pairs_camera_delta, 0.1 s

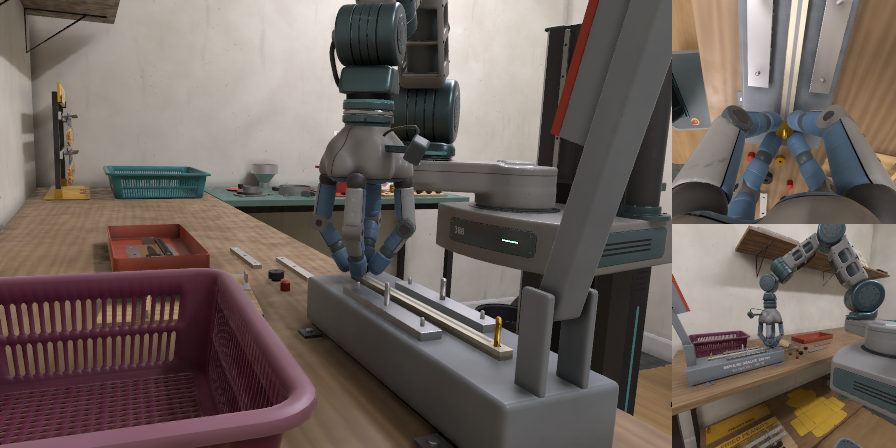R 31 42 678, -4 99 15, -96 -7 26, 16, tips 0 -17 158, 18 0 159, 0 18 158, -17 0 159. Camera 230, 3 -99 -15

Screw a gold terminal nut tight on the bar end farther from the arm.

position x=-1 y=+0 z=+0 rotation rx=-0.4 ry=+11.2 rz=+1.7 grip=-16 thumb thumb_x=+0 thumb_y=+20 thumb_z=-13 index index_x=-30 index_y=+0 index_z=-21 middle middle_x=+0 middle_y=-30 middle_z=-21 ring ring_x=+30 ring_y=+0 ring_z=-22
